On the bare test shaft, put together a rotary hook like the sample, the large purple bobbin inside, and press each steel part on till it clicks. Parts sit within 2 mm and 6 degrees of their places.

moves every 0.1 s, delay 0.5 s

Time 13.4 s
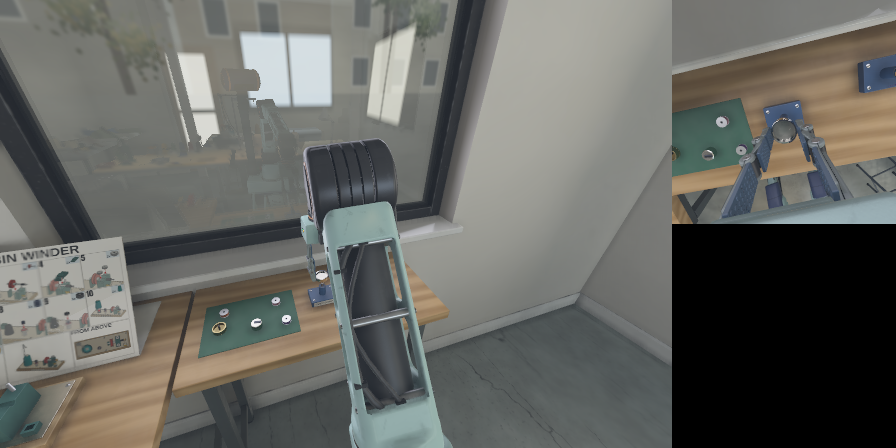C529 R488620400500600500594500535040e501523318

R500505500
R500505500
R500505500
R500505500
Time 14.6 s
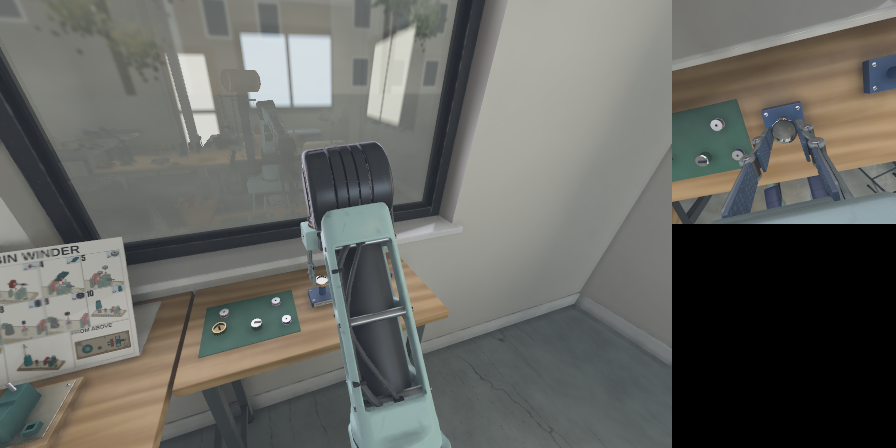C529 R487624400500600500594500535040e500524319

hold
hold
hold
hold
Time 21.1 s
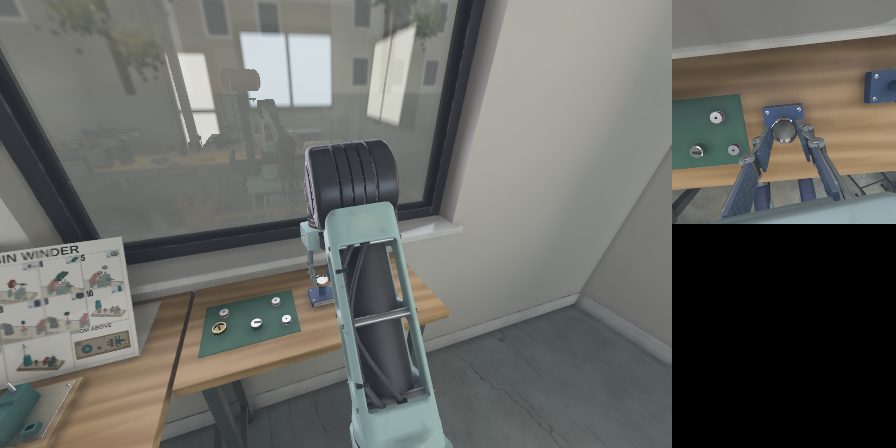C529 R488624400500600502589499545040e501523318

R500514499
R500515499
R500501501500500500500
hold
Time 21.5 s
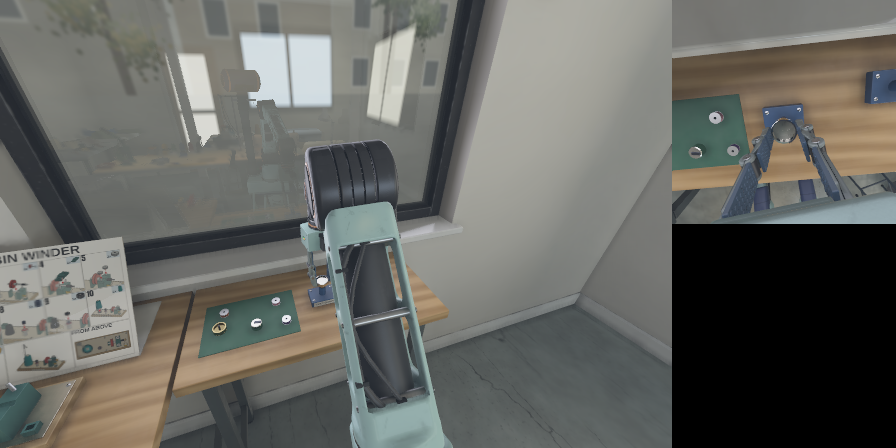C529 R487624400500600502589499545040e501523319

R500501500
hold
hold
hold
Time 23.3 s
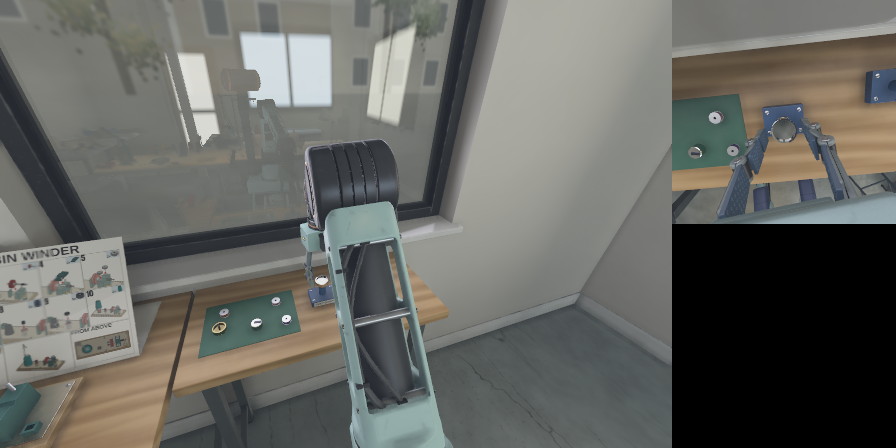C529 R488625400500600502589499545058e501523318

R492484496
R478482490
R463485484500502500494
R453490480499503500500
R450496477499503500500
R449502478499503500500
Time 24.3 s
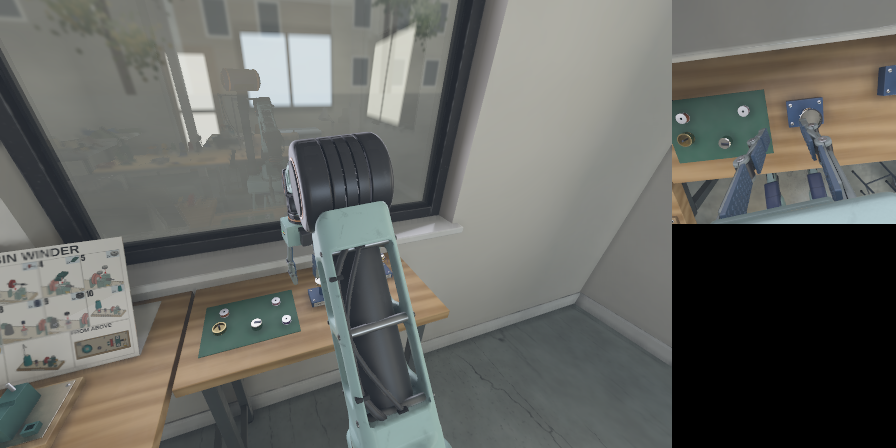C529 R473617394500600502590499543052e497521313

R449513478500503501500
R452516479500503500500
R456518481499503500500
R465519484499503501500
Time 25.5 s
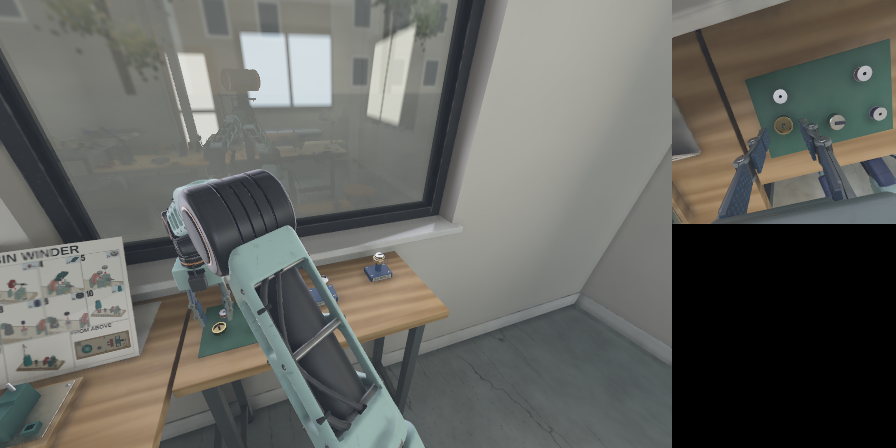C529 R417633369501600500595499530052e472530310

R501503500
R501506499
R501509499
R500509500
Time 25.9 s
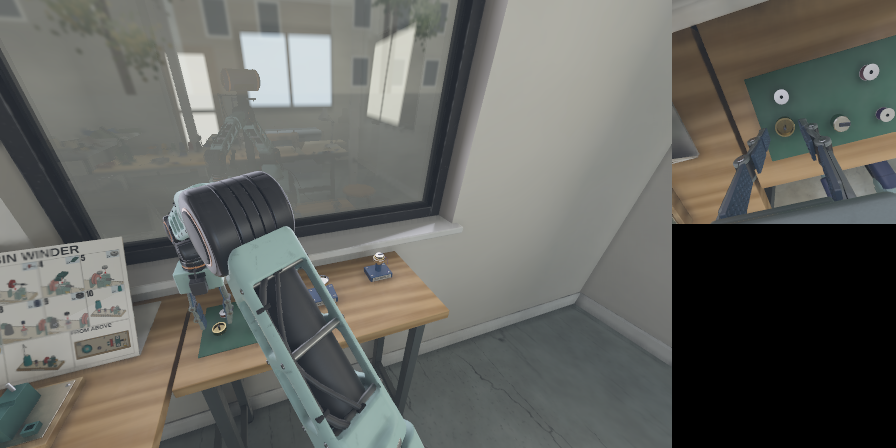C529 R417634369500600500596500530052e472530310

R500507500
R500504500
R500502500
hold
R500500500500500500472
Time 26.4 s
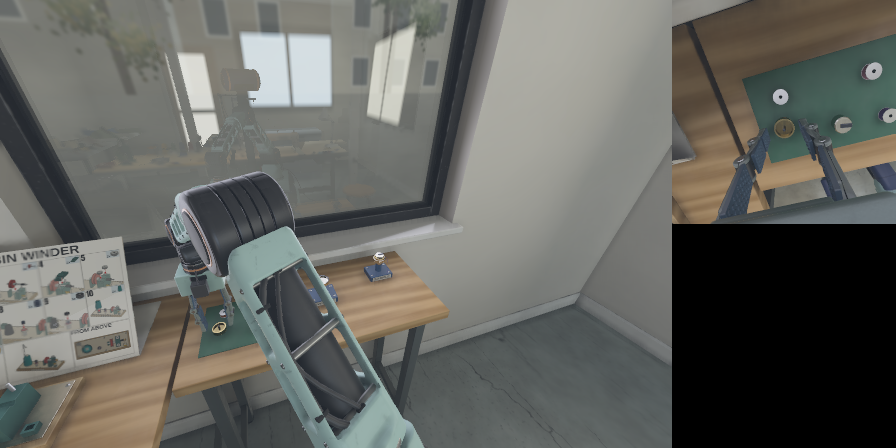C529 R417636369500600500596500530052e472531310

hold
hold
hold
hold
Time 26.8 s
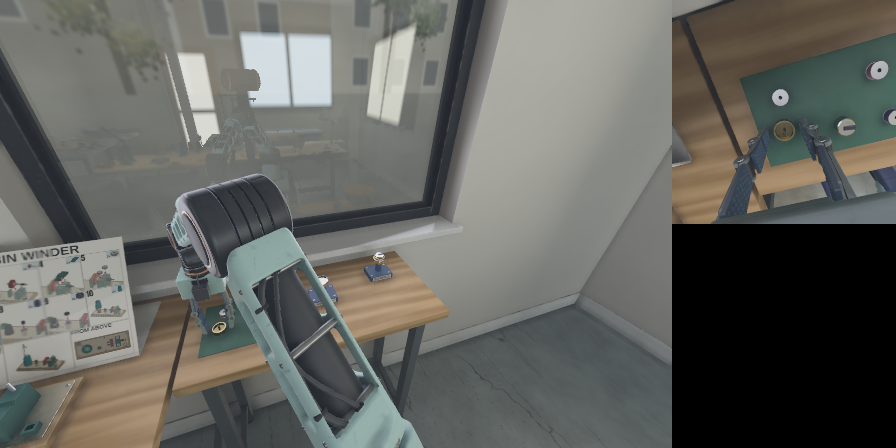C529 R417638369500600500596500530052e471531311

hold
hold
hold
R502493501
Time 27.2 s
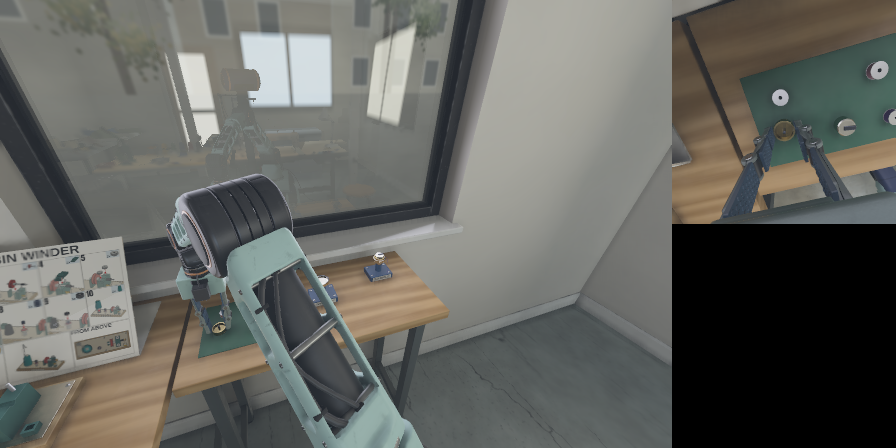C529 R417638369500600500596500530035e471531311

R506486503
R516479507
R527476512
R536476516
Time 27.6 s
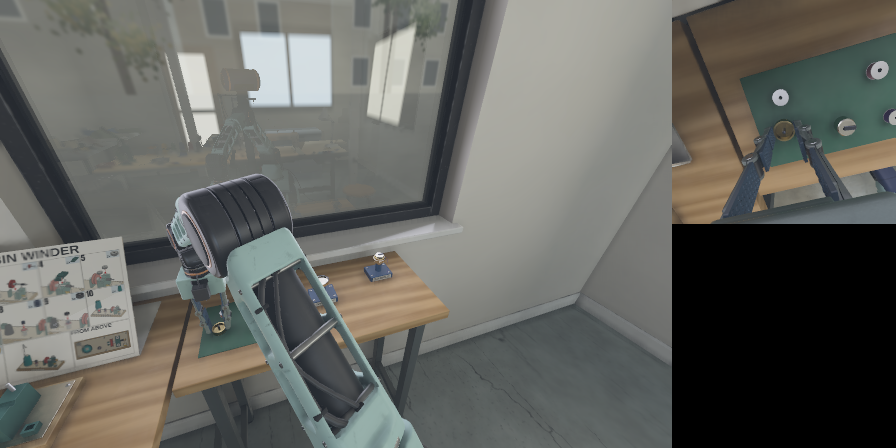C529 R417638369500600500596500530034e471531311

R541478519
R542481519
R544483520
R545485520
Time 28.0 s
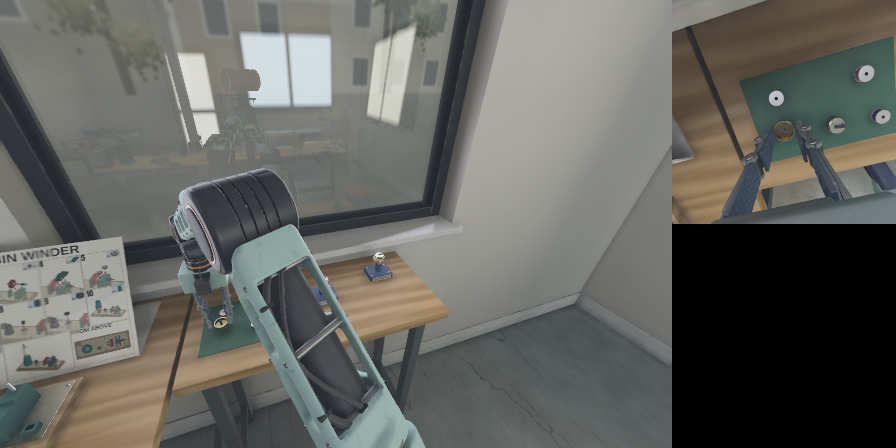C529 R422632371500600500596500530034e476527310

R545486521
R545488521
R546489521
R546491521
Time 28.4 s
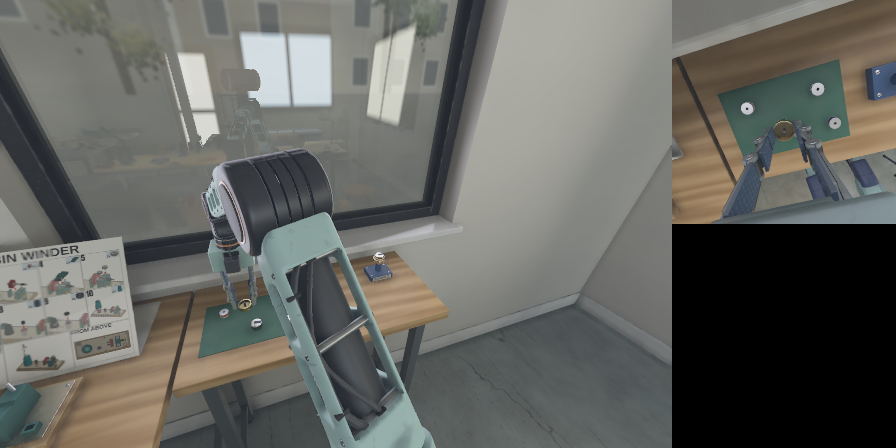C529 R440622379500600500596500530034e486523310

R546493521
R544497519
R541500518
R532506515
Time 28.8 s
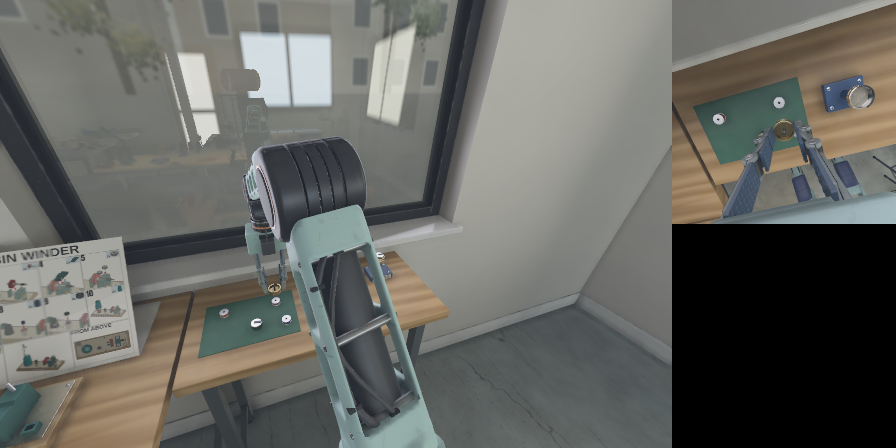C529 R457617387500600500596500530034e492521311

R523511510
R512512505
R504510502
R500506500
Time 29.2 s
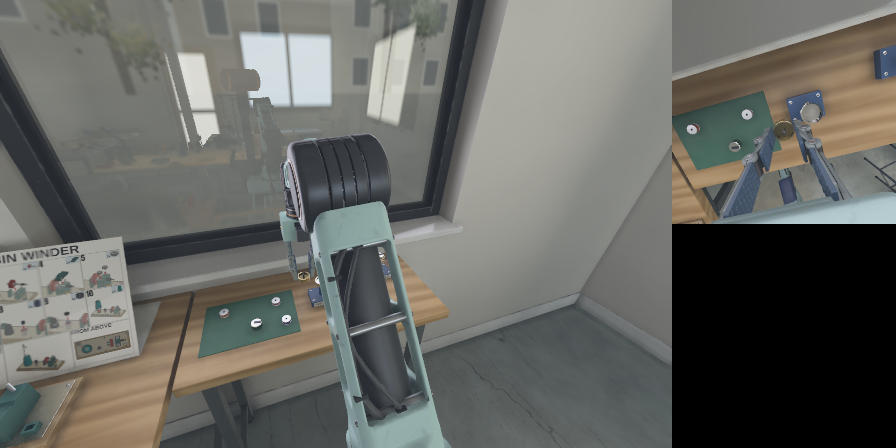C529 R479614396500600500596500530034e500521315

hold
hold
hold
hold
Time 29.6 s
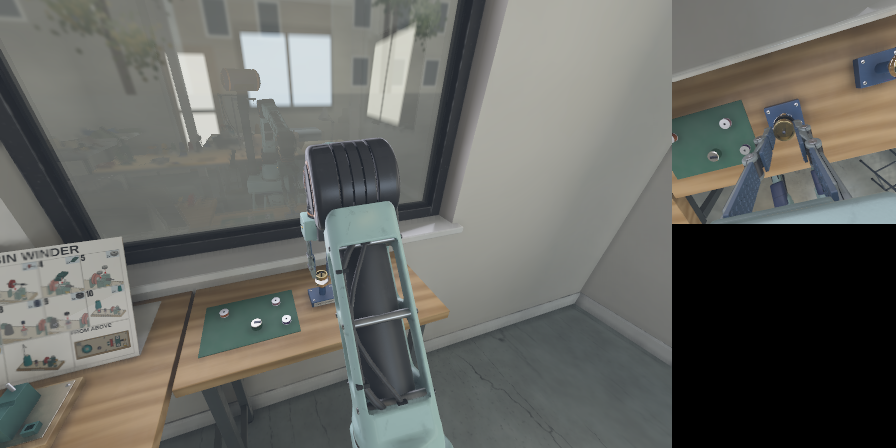C529 R487618400500600500596500530034e501523317

hold
hold
R500501500
R500502500501500500500
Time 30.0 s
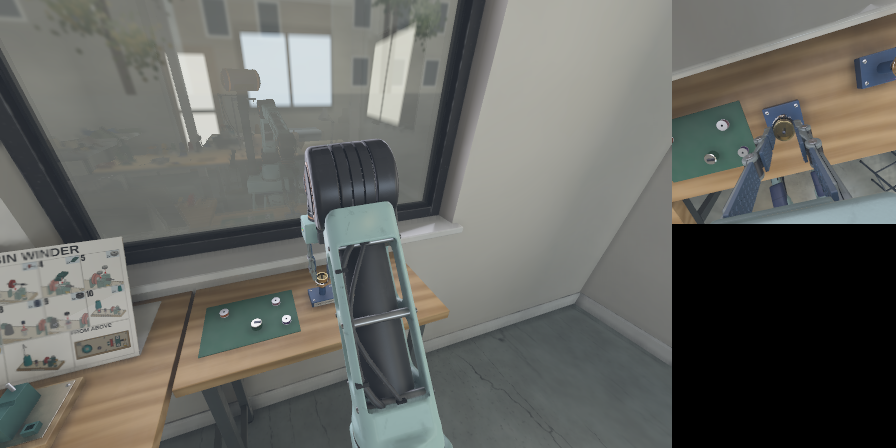C529 R488619400500600500596500530034e501523318

R500502500
R500502500
R500503500
R500503500
R500502500
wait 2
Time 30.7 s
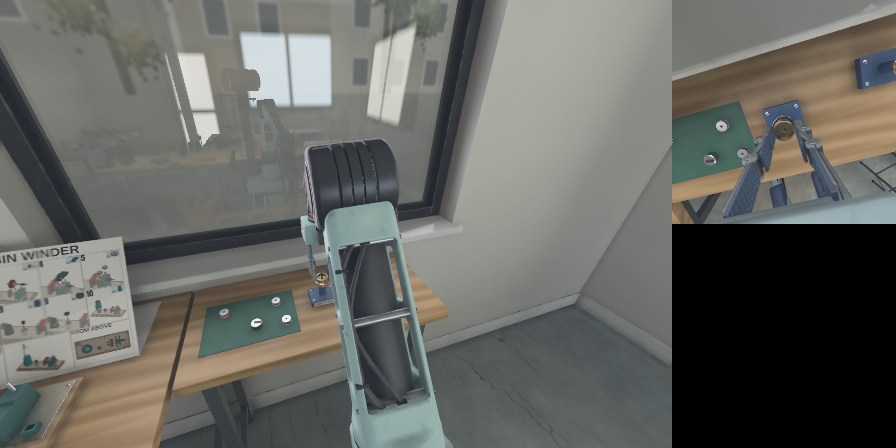C529 R488620400500600501596500530034e501523317

hold
R500501500
R500503500
R500505500
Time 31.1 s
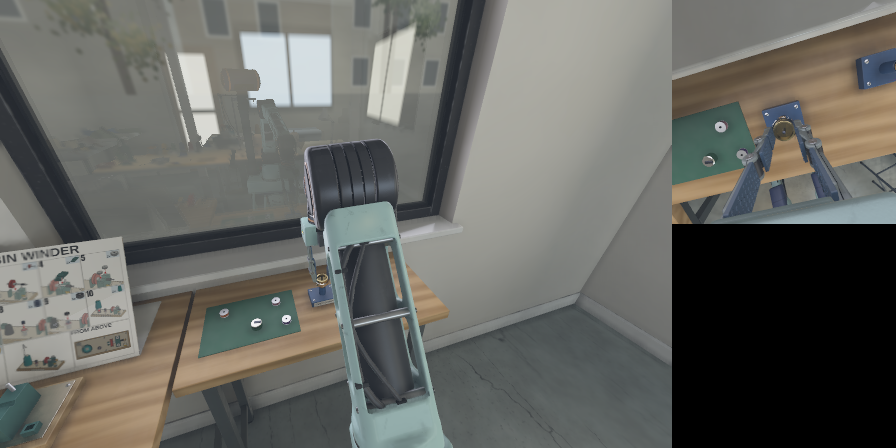C529 R488621400500600501596500530034e501523318

R500506500
R500508500
R500511500
R500513500
R500515500
R500517500
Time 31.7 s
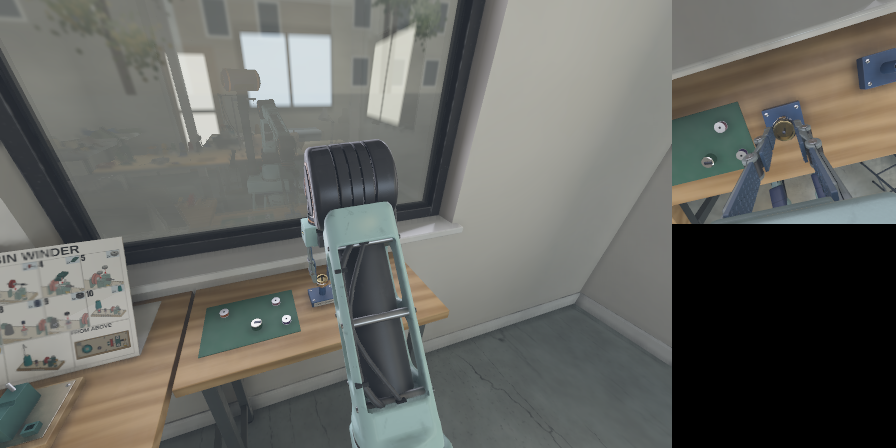C529 R488622400500600501596500530034e501523318

R500501501
hold
hold
hold
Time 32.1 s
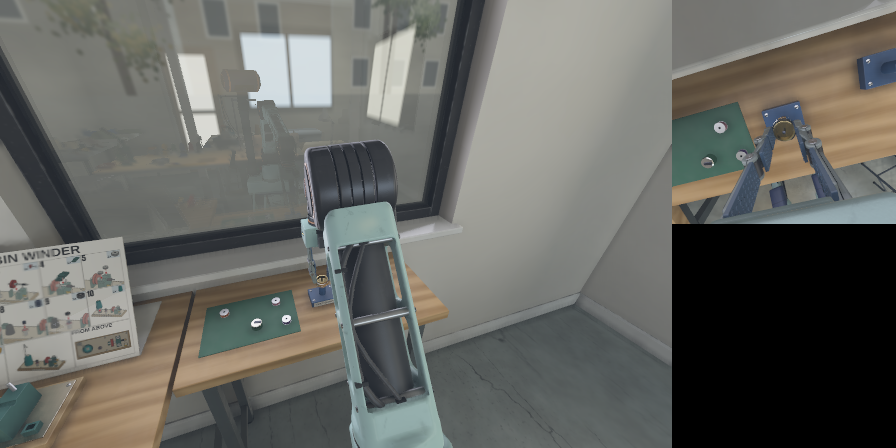C528 R487622401500600501596500529034e501523319

hold
hold
R500498500
R500497500
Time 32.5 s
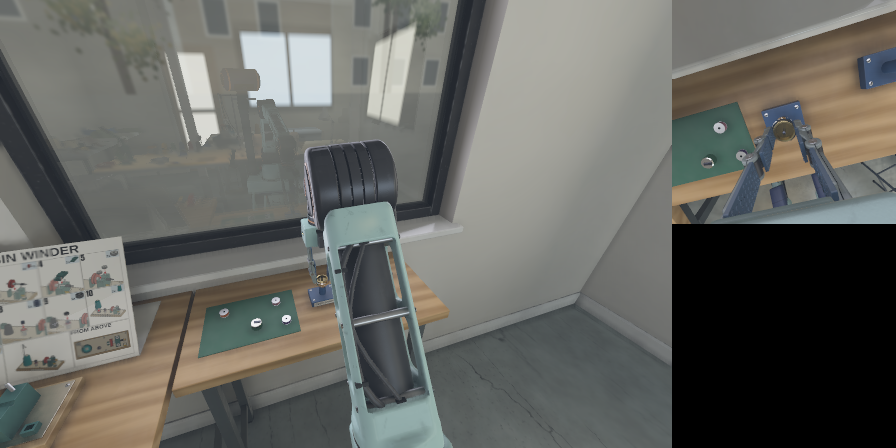C529 R488622400500600501596500529034e501523318

hold
hold
R500498500500500500518
hold
R500499499
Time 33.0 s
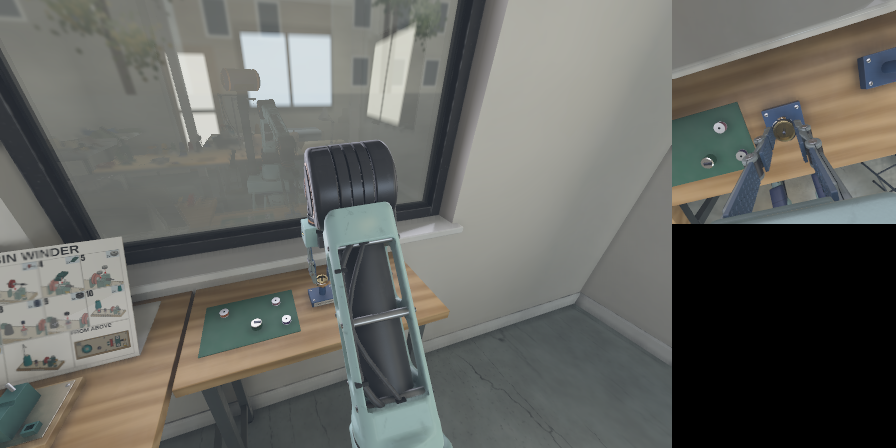C529 R488622400500600500596500529034e501523318

hold
hold
hold
hold
hold
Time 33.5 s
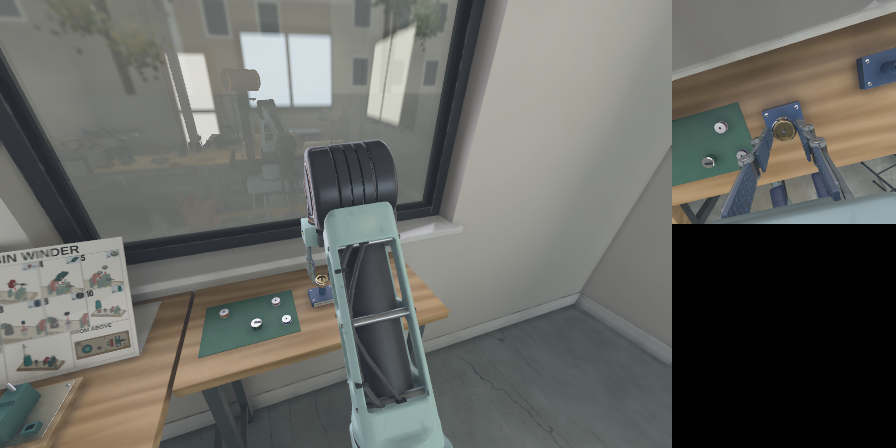C529 R487622400500600501596500529048e501523318

R499494500
R496487497
R488483489
R479484480500500500489
R471491472
R467499468
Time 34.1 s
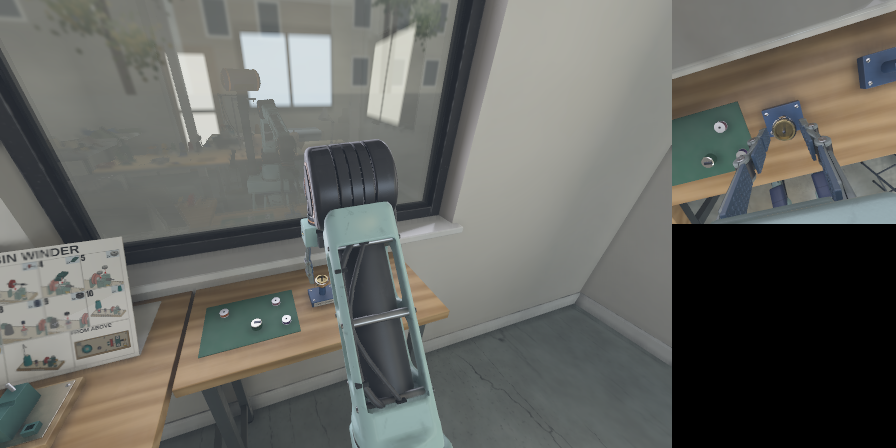C529 R487621400500600500596500529052e501523318

R466510468
R469518470499499500500
R474525475
R481528481
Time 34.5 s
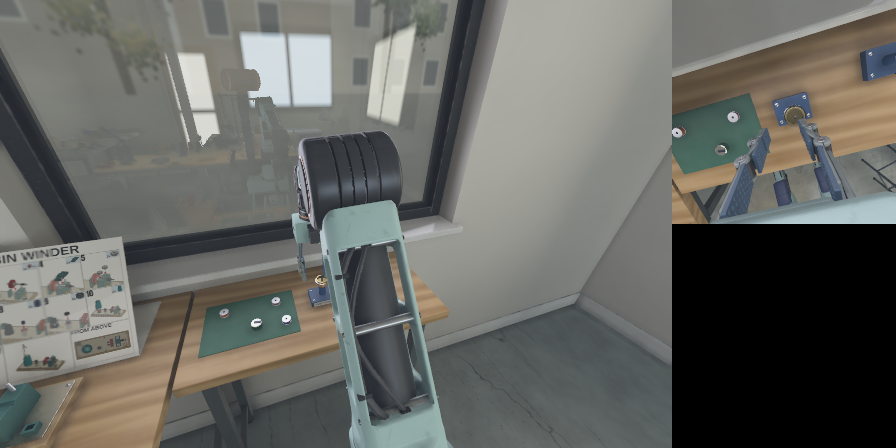C529 R481615394500600501596500529046e500520313

R489528489
R494525494
R498518498
R499511499
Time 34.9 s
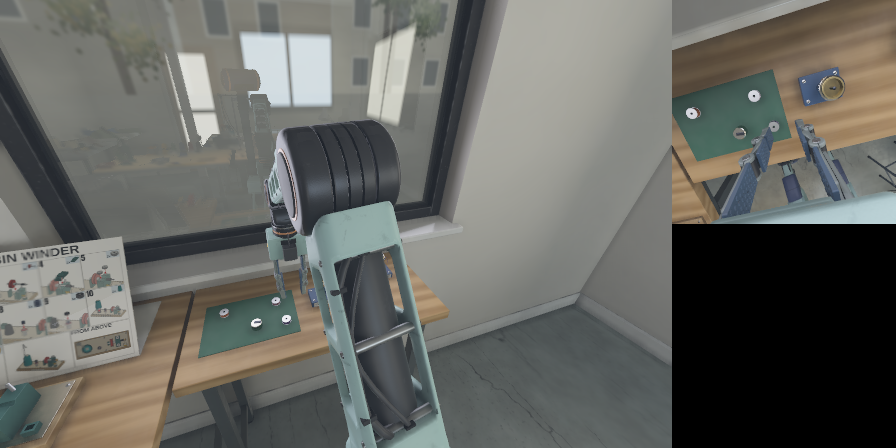C529 R467621381500600500595500530041e497517306

R500505500
hold
hold
hold
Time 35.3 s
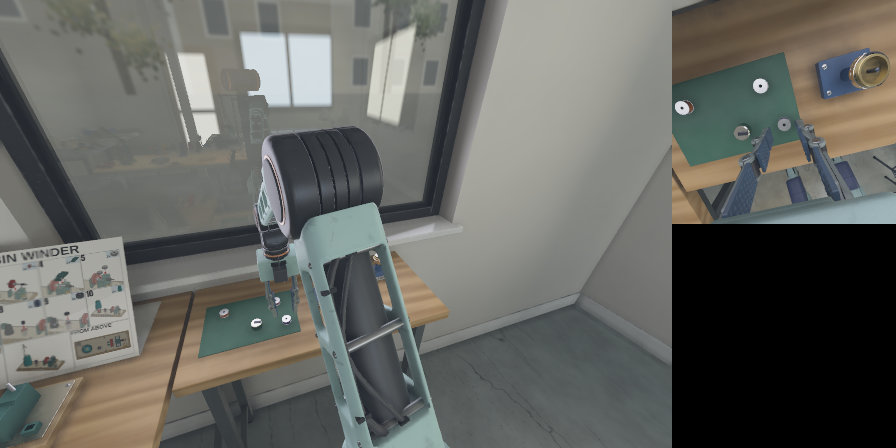C529 R462632376500600500595500530041e494518307

hold
R501503500
R501507500
R501509500
R500509500
R500507500
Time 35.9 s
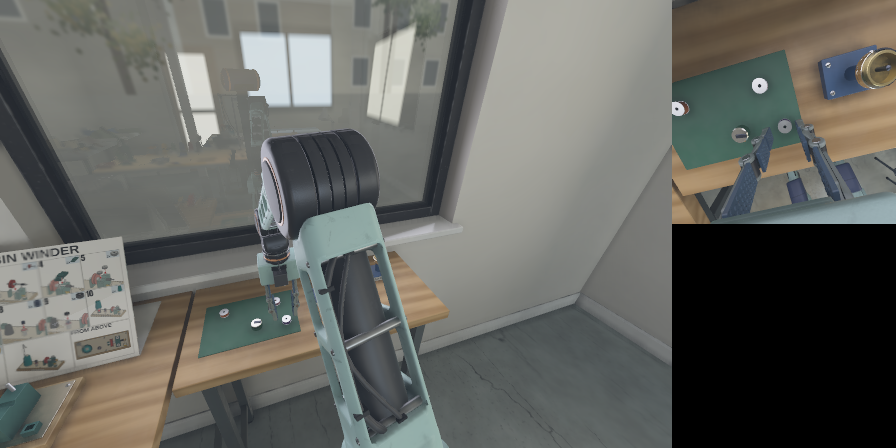C529 R462634376500600500595500530041e493519308

R500505500
hold
hold
R500500500500500500476
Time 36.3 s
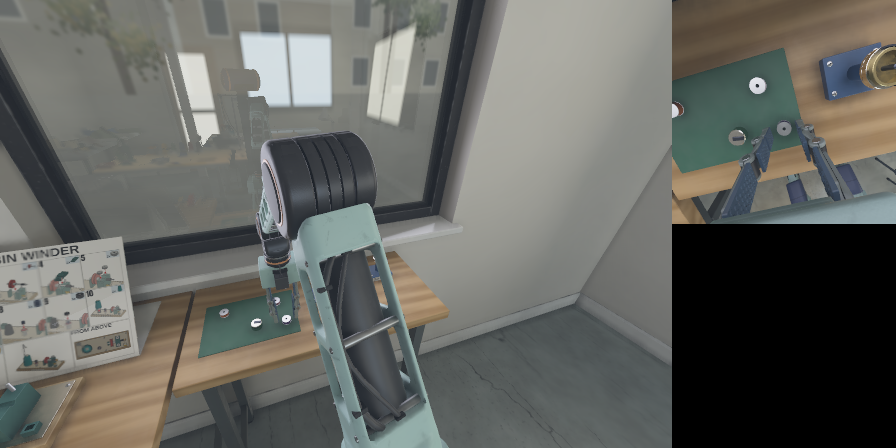C529 R463637376500600500595500530041e493520309

hold
hold
hold
hold
hold
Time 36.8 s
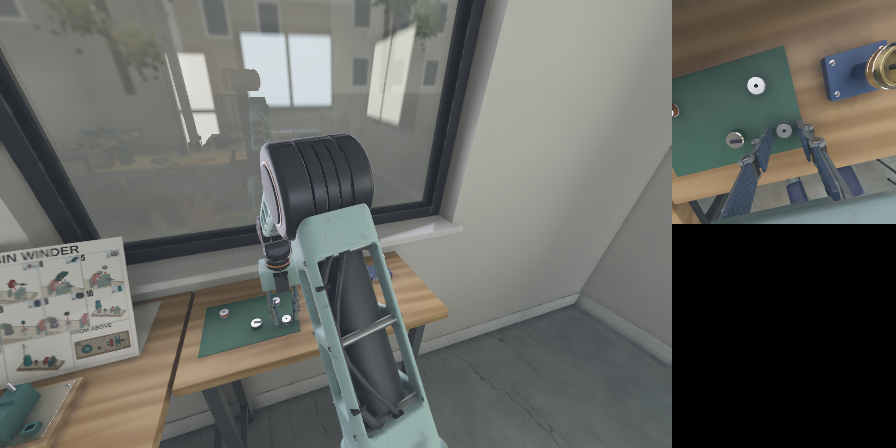C529 R463639376500600500595500530041e492520310

R500500500500500500492
hold
hold
hold
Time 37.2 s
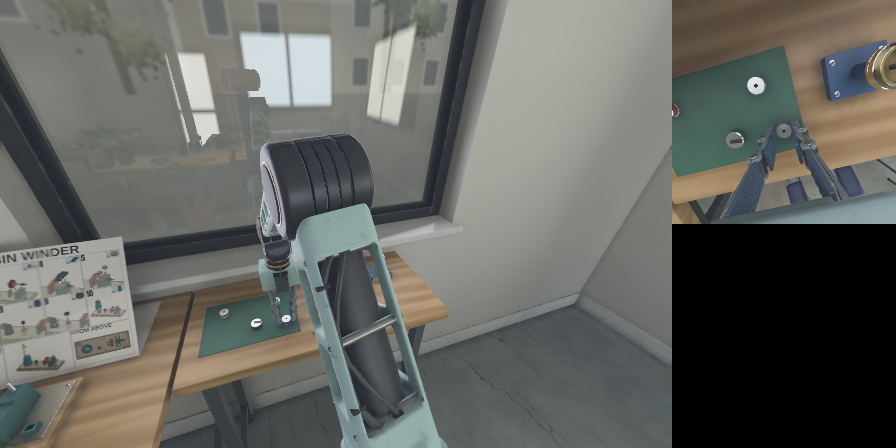C529 R463639376500600500595500530024e492520310

hold
R500493500
R501484501
R504472504
R508464508
R514461514
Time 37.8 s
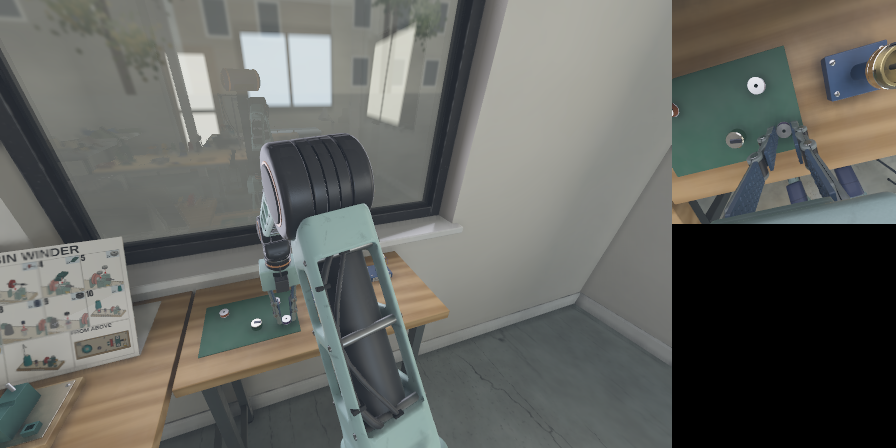C529 R463639376500600500595500530024e492520310

R521463520
R527470526
R532478530
R532488531
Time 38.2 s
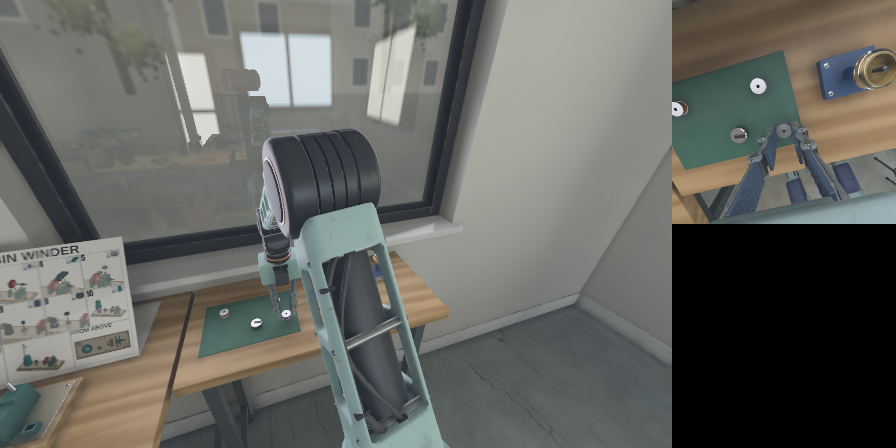C529 R464630377500600500595500530024e495518306

R531495530
R526503525
R519509518
R510510510
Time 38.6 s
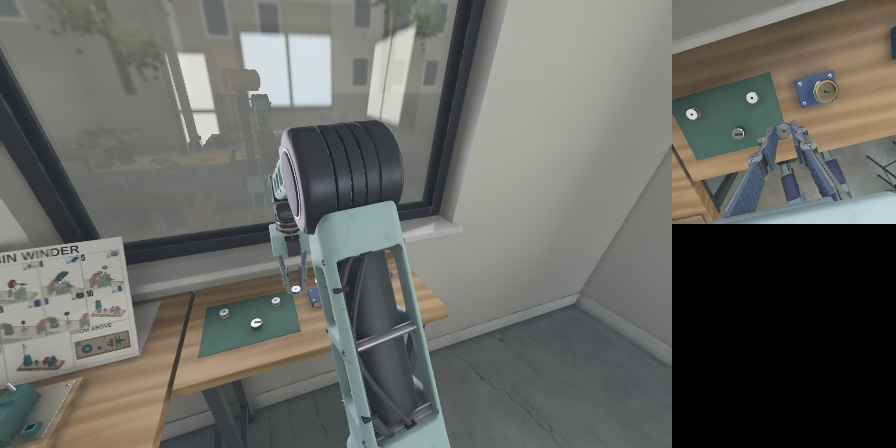C529 R474615387500600500595500530024e499518309

R503509503
R500506500
hold
R500500500
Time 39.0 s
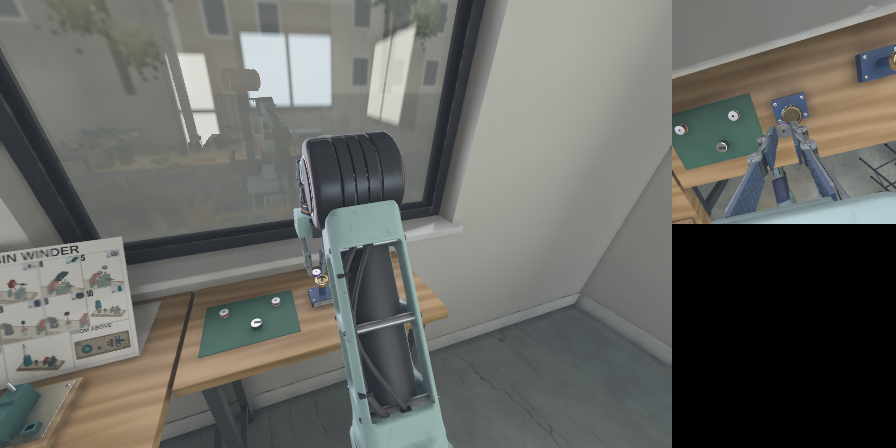C529 R486614398500600499595500530024e502522316

hold
hold
hold
hold
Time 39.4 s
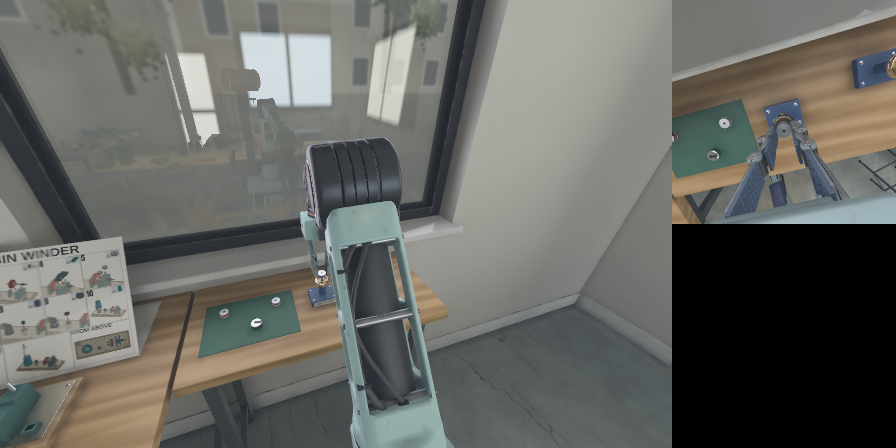C529 R487617400500600500595500530024e502522317

R500501500
R500502500500500499500
R500503500
R500503500
R500504500
R500505500
R500505500
R500504500
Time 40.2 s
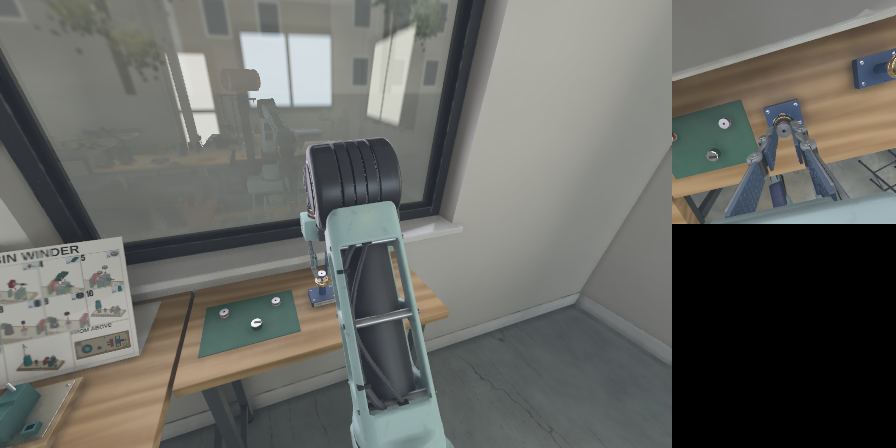C529 R488617400501600500595499530024e501522317

R500504500
R500504500
R500503500
hold
